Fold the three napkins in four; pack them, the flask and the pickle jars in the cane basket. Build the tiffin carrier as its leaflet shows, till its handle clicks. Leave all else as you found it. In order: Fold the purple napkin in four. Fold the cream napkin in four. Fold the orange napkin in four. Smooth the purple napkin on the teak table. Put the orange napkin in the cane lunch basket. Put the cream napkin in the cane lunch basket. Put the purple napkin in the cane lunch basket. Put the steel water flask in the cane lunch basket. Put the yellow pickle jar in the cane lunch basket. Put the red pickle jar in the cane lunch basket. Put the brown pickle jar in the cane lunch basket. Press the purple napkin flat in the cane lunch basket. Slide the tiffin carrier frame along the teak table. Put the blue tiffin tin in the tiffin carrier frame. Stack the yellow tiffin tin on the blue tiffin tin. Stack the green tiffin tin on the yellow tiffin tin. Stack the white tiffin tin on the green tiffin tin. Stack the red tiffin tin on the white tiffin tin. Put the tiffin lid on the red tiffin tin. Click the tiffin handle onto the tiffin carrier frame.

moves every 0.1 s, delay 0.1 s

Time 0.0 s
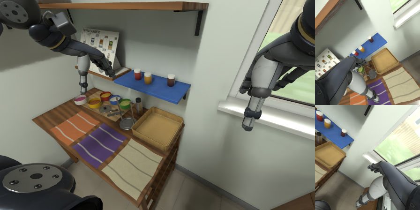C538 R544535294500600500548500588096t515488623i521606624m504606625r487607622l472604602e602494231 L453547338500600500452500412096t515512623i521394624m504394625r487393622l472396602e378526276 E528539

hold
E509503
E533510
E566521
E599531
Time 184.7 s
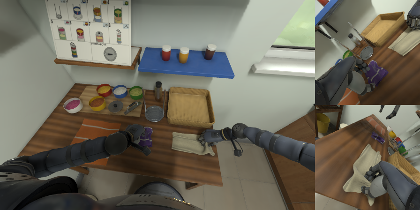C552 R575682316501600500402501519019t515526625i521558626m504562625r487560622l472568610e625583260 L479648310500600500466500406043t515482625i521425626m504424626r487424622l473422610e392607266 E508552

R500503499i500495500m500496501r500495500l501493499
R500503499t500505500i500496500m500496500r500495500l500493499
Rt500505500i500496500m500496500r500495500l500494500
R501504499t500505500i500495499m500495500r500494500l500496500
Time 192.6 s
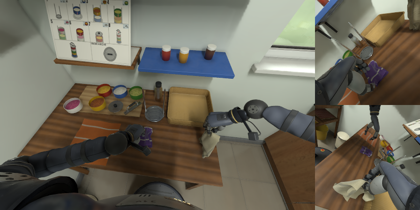C552 R564641317501600500402501519000t514535625i521549625m504550625r487547622l472549609e633565256 L479648309500600500466500406043t515482625i521425626m504424626r487424622l473422610e392607266 E508552

R482516502e493505514
R482516503
R482517502
R482516502
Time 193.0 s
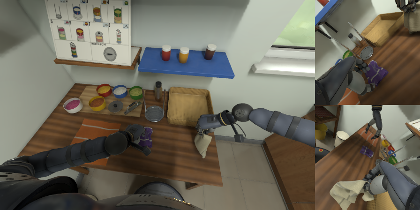C552 R556648318501600500402501519000t514535625i521549625m504550625r487547622l472549609e629568263 L479648309500600500466500406043t515482625i521425626m504424626r487424622l473422610e392607266 E508552

R482516502
R483516502
R483516502
R483515502
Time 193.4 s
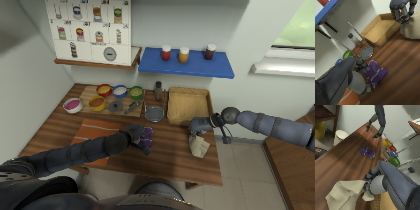C552 R549655319501600500402501519000t514535625i521549625m504550625r487547622l472549609e624573268 L479648309500600500466500406043t515482625i521425626m504424626r487424622l473422610e392607266 E508552

R484514502
R485514502
R485514502
R486512502
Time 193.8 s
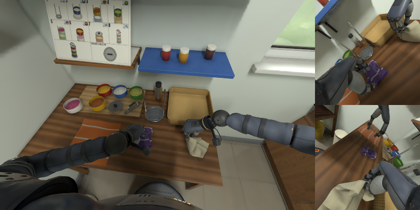C552 R542662320501600500402501519000t514535625i521549625m504550625r487547622l472549609e620577273 L479648309500600500466500406043t515482625i521425626m504424626r487424622l473422610e392607266 E508552

R487511501e490505510
R488511501
R490509502
R495505500
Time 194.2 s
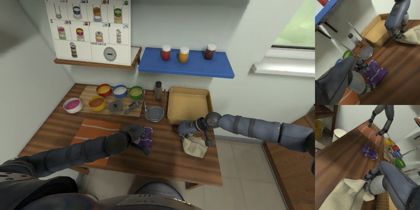C552 R537666320501600500402501519000t514535625i521549625m504550625r487547622l472549609e616580276 L479648309500600500466500406043t515482625i521425626m504424626r487424622l473422610e392607266 E508552

R498501499
hold
hold
hold
R510501499
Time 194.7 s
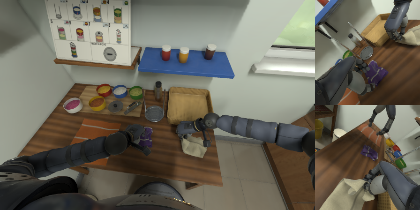C552 R536666320501600500402501519000t514535625i521549625m504550625r487547622l472549609e615580276 L479648310500600500466500406043t515482625i521425626m504424626r487424622l473422610e392607266 E508552

R519501497
R522502495500501500500
R521502495
R520504495500501500500
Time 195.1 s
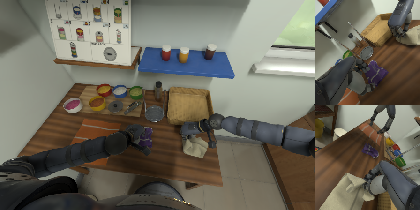C552 R544667319501600500402501520000t514535625i521549625m504550625r487547622l472549609e620579271 L479648310500600500466500406043t515482625i521425626m504424626r487424622l473422610e392607266 E508552

R518505496
R517506497500501500500
R516507497
R515508497500501500500
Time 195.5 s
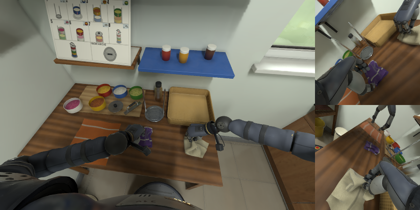C552 R552669317501600500402501521000t514535625i521549625m504550625r487547622l472549609e623580266 L479648309500600500466500406043t515482625i521425626m504424626r487424622l473422610e392607266 E508552

R512508498
R510508498500501500500
R508508498e501501497
R505509499500501500500e499502500
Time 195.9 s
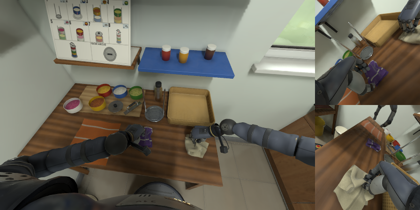C552 R557673316501600500403501523000t514535625i521549625m504550625r487547622l472549609e624581264 L479648309500600500466500406043t515482625i521425626m504424626r487424622l473422610e392606266 E508552

R502510499e497505501
R500509499e497505501
R498507500
R496507501
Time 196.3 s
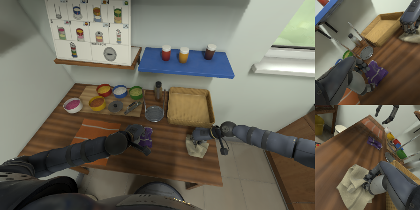C552 R557677316501600500403500523000t514535625i521549625m504550625r487547622l472549609e622583264 L479648309500600500466500406043t515482625i521425626m504424626r487424622l473422610e392607266 E508552

R496506501
R498504500
hold
hold
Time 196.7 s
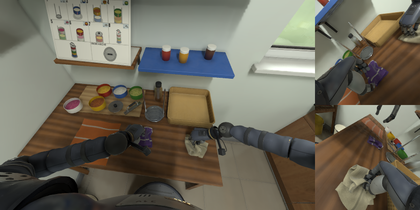C552 R556679316501600500403500523000t514535625i521549625m504549625r487547622l472549609e621584265 L479648310500600500466500406043t515482625i521425626m504424626r487424622l473422610e392607266 E508552

hold
R497495499500499500500
R493488499500498500500
R491483500500498500500
R491480500499497500500
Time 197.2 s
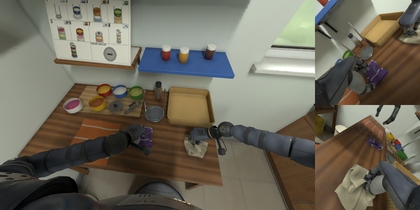C552 R554676316501600500402500522000t514535625i521549625m504549625r487547622l472549609e622582265 L479648309500600500466500406043t515482625i521425626m504424626r487424622l473422610e392607266 E508552

R490479500499497500500
R489477501500497501500
R488476500500496501500e501488507
R488476500500496500500
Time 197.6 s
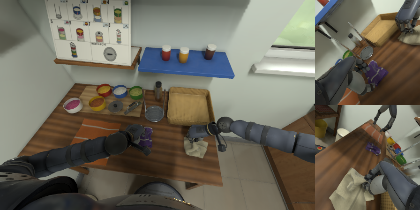C552 R550666316500600500401500517000t514535625i521549625m504549625r487547622l472549609e623578267 L479648309500600500466500406043t515482625i521425626m504424626r487424622l473422610e392607266 E508552

R486476501
R485475501
R484475500
R483475500
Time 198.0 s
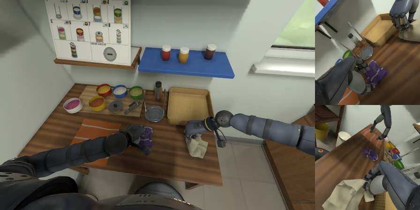C552 R544655316500600500401500514000t514535625i521549625m504549625r487547622l472549609e623573270 L479648309500600500466500406043t515482625i521425626m504424626r487424622l473422610e392607266 E508552

R483475500
R483475501
R483475501e496487511
R484475501
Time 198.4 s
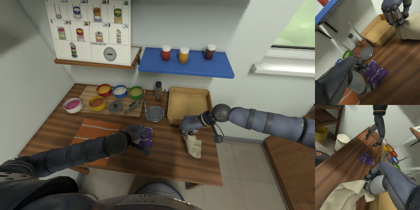C552 R536644317500600500401500514000t514535625i521549625m504549625r487547622l472549609e622568274 L479648309500600500466500406043t515482625i521425626m504424626r487424622l473422610e392607266 E508552

R484476500
R485477500
R486478501
R486479501
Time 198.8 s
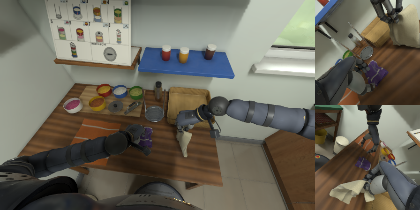C552 R530634317500600500401500514000t514535625i521549625m504549625r487547622l472549609e620565278 L479648309500600500466500406043t515482625i521425626m504424626r487424622l473422610e392607266 E508552

R487481500
R488482500
R489483500
R490485500
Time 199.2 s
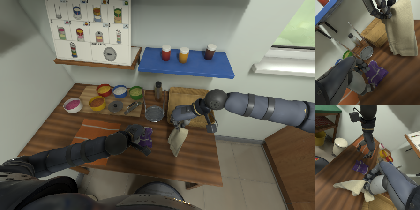C552 R524626317500600500401500514000t514535625i521549625m504549625r487547622l472549609e617562281 L479648309500600500466500406043t515482625i521425626m504424626r487424622l473422610e392607266 E508552

R494492500
hold
hold
hold
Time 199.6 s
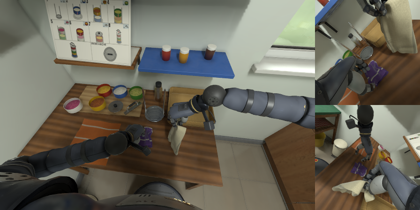C552 R522623317500600500401500514000t514535625i521549625m504549625r487547622l472549609e617561283 L479648309500600500466500406043t515482625i521425626m504424626r487424622l473422610e392607266 E508552

hold
hold
hold
hold
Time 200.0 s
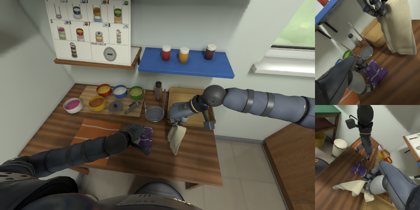C552 R522623317500600500401500514000t514535625i521549625m504549625r487547622l472549609e617561282 L479648309500600500466500406043t515482625i521425626m504424626r487424622l473422610e392607266 E508552

hold
hold
hold
R500499500
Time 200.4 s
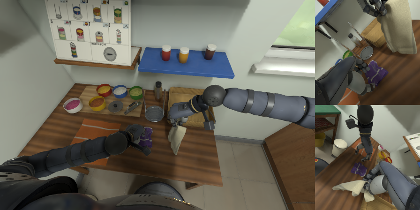C552 R522623317500600500401500514000t514535625i521549625m504549625r487547622l472549609e617561282 L479648309500600500466500406043t515482625i521425626m504424626r487424622l473422610e392607266 E508552

hold
hold
hold
hold
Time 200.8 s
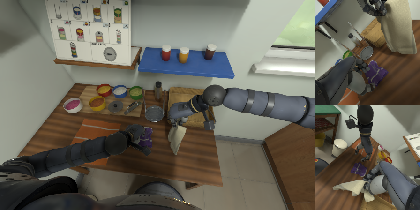C552 R522623317500600500401500514000t514535625i521549625m504549625r487547622l472549609e617561282 L479648309500600500466500406043t515482625i521425626m504424626r487424622l473422610e392607266 E508552

hold
R502507500500499500500
R504514500
R505517499e501504498
R505518499
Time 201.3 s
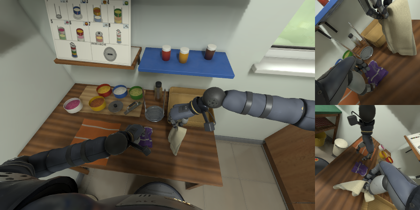C552 R523628317500600500401500513000t514535625i521549625m504549625r487547622l472549609e617563282 L479648309500600500466500406043t515482625i521425626m504424626r487424622l473422610e392607266 E508552

R505519499
R506521499
R511519499
R516516498
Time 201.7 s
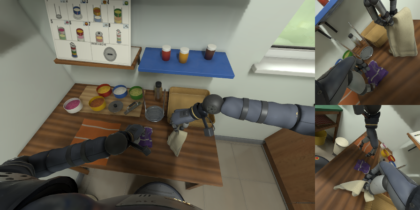C552 R527636317500600500401500513000t514535625i521549625m504549625r487547622l472549609e618566280 L479648309500600500466500406043t515482625i521425626m504424626r487424622l473422610e392607266 E508552

R520514498
R522513498
R523513498
R523513498
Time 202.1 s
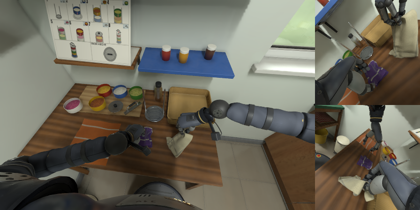C552 R536642316500600500401500513000t514535625i521549625m504549625r487547622l472549609e622568274 L479648309500600500466500406043t515482625i521425626m504424626r487424622l473422610e392607266 E508552

R523514497
R524516498
R523518498
R521519498e505502491
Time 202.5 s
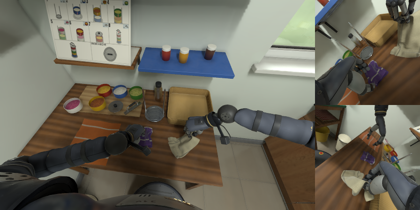C552 R546649315500600500401500513000t514535625i521549625m504549625r487547622l472549609e626571267 L479648309500600500466500406043t515482625i521425626m504424626r487424622l473422610e392607266 E508552

R521519498
R521519499
R520520498
R520520497
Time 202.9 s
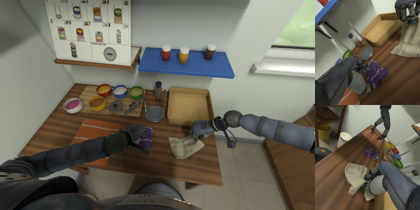C552 R554657314500600500401500513000t514535625i521549625m504549625r487547622l472549609e627572264 L479648309500600500466500406043t515482625i521425626m504424626r487424622l473422610e392607266 E508552

R520519498
R520519498
R520518498
R520517498
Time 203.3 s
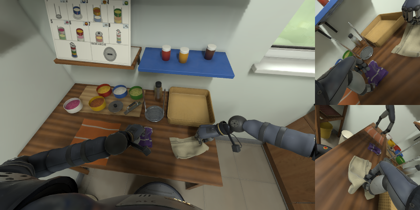C552 R564666313500600500401500513000t514535625i521549625m504549625r487547622l472549609e628576260 L479648309500600500466500406043t515482625i521425626m504424626r487424622l473422610e392607266 E508552

R519517498
R518517498
R517515498
R516514498
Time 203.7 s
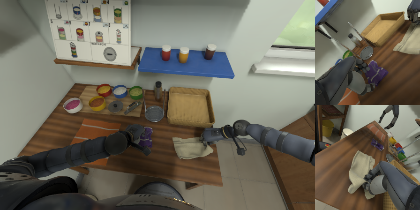C552 R572673312500600500401500513000t514535625i521549625m504549625r487547622l472549609e628579257 L479648309500600500466500406043t515482625i521425626m504424626r487424622l473422610e392607266 E508552

R515513499
R514512499
R514511498e499503499
R513510498e499502500
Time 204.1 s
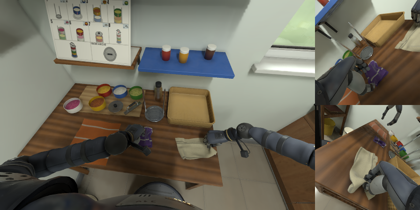C552 R578679312500600500401500513000t514535625i521549625m504549625r487547622l472549609e627581256 L479648309500600500466500406043t515482625i521425626m504424626r487424622l473422610e392607266 E508552

hold
R502502499
hold
hold
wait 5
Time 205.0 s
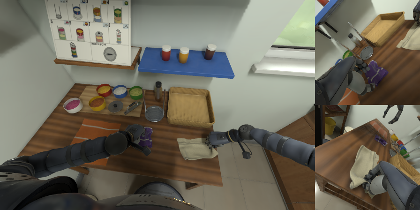C552 R580680311500600500401500513000t514535625i521549625m504549625r487547622l472549609e627582255 L479648309500600500466500406043t515482625i521425626m504424626r487424622l473422610e392607266 E508552

R500501500
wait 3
R500499500t502514496i499494498m500498499r500502500l500502500
Rt502507498i500502499m500503499r500507500l500506500
Rt501502499i500507500m500507500r500510500l502507500
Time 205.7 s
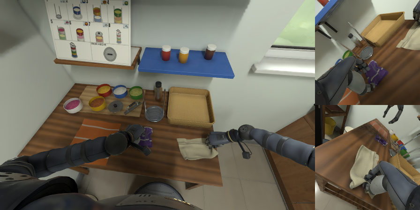C552 R580680311500600500401500513000t514536625i521550625m504550625r487548622l472550609e627582255 L479648309500600500466500406043t515482625i521425626m504424626r487424622l473422610e392607266 E508552

Rt501500500i500508500m500507500r500509500l500509500
Ri499507500m500506500
Rt501497500i500505500m500504500r500504500l499506500
Rt500496500i500504500m500504500r500504500l500505500
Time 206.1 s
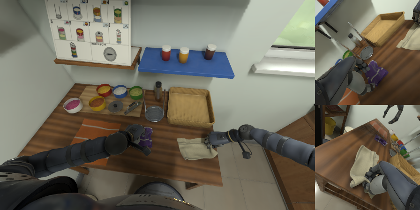C552 R580680311500600500401500513006t515536624i521558625m504558625r487558622l472559609e627582255 L479648309500600500466500406043t515482625i521425626m504424626r487424622l473422610e392607266 E508552

Rt500497500i500502500
hold
R500501500t500496500i500503500m500503500r500503500l500503500
Rr500503500l500503500
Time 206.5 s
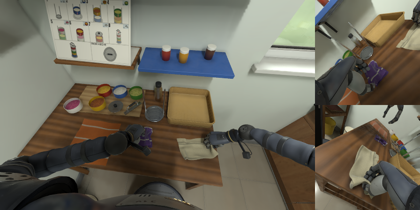C552 R580680311500600500401500513013t515533624i521561625m504561625r487561622l472563609e627582256 L479648309500600500466500406043t515482625i521425626m504424626r487424622l473422610e392607266 E508552

hold
hold
Rt500497500i500503500m500503500r500503500l500503500
Rt500497500i500503500m500504500r500503500l500503500
